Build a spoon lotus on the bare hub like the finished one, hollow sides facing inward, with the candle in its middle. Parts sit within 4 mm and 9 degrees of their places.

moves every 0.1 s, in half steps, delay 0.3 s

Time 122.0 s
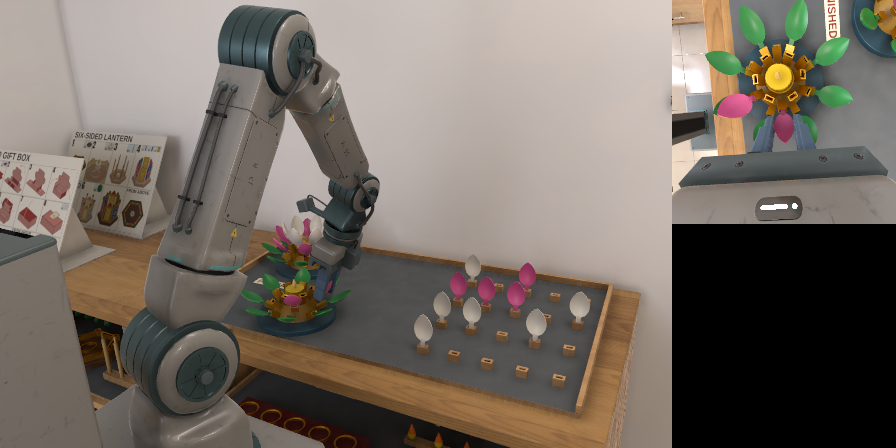C520 R484629503471594517550500587038e476512435

hold
R505480497
R511462494
R514454491
R514460491
R513476495500496498500
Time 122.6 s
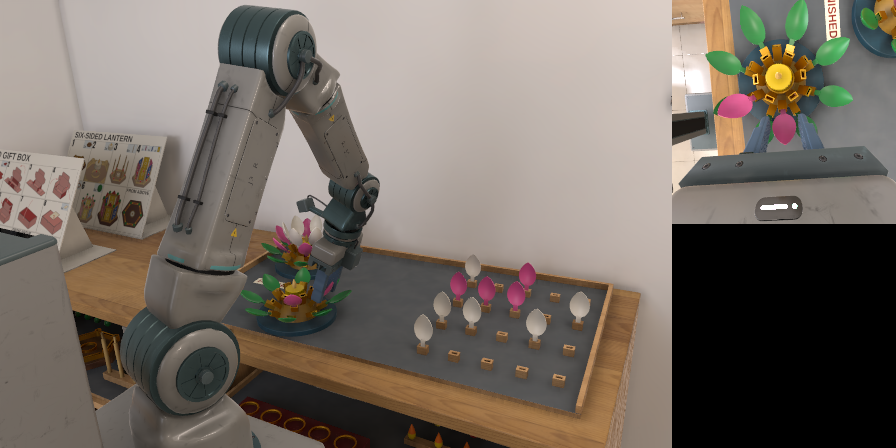C520 R484629503470594517550500587039e476511434

R520492498497488496500
R544504503494468489500
R573508507492448479500e538524527
R602512511493428469500
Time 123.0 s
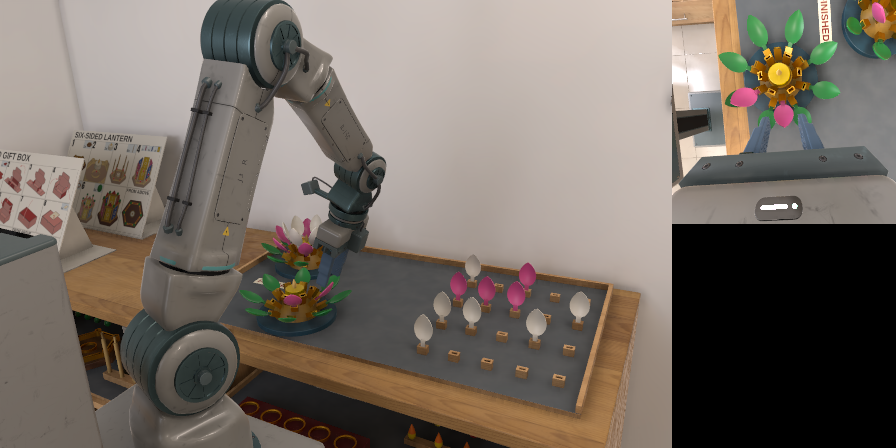C520 R487620502471594518550499587039e472509430

R623512513496414462500
R630512518502408459500
R633510521509406457500
R632510524516406460500
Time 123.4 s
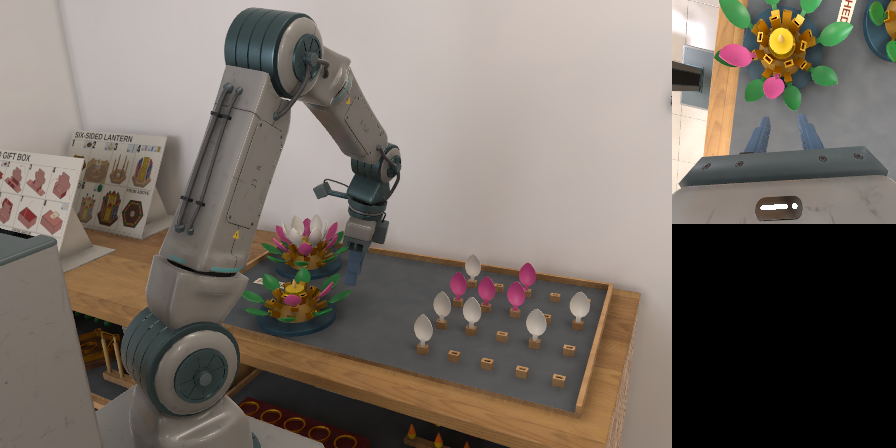C520 R502621503481598504515499599039e479513435

R626510525521408465500
R611510524522420471500
R590510522522434479500e564526464
R557512517516458487500e553524472
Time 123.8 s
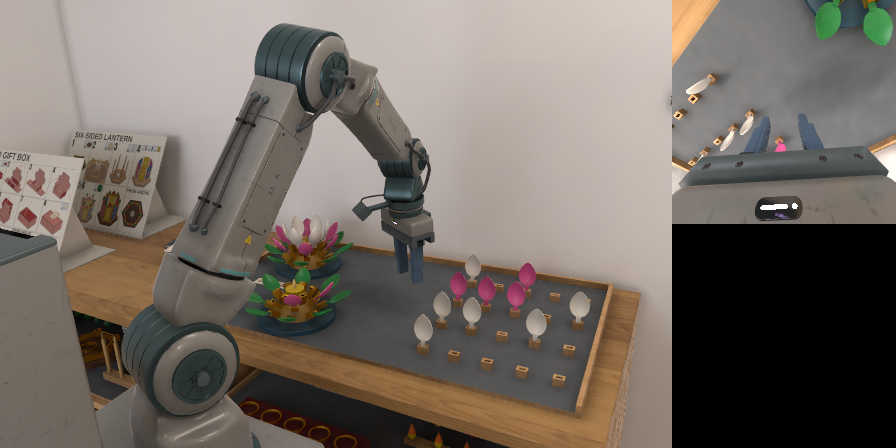C520 R529623507507600506449498586039e487518438

R531514512509478492500
R508512509
R503510504502498500500
hold
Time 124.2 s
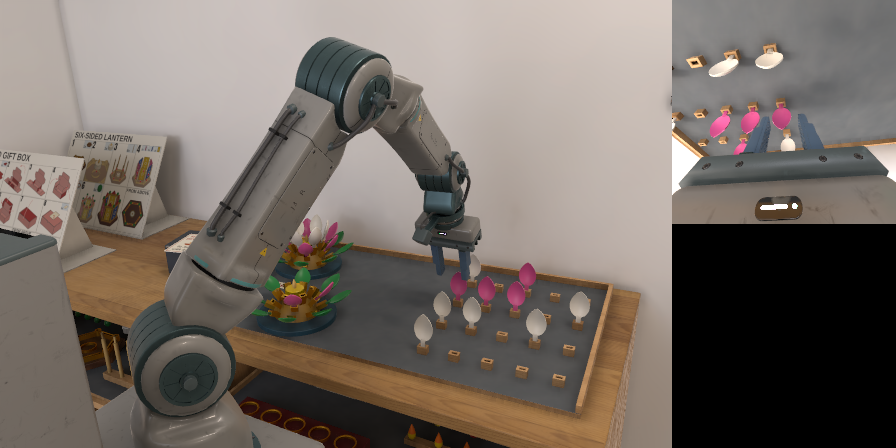C520 R549626511515595526415499553039e500523432

R500502500
hold
hold
hold
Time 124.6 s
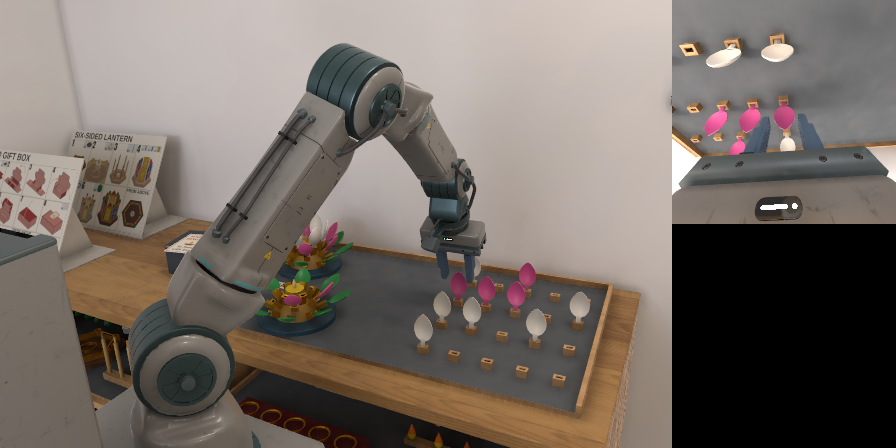C520 R550628512515595528413499549039e502525432

R500506502498500500500
R501512506495500503500
R504524509
R506530511496500503496
R504526507
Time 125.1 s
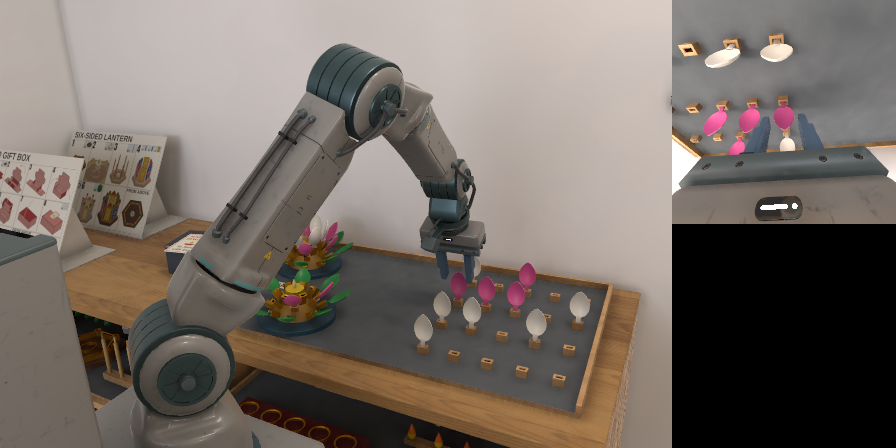C520 R550628512515595528413499549039e502525432

R501516506
R500506502
hold
hold
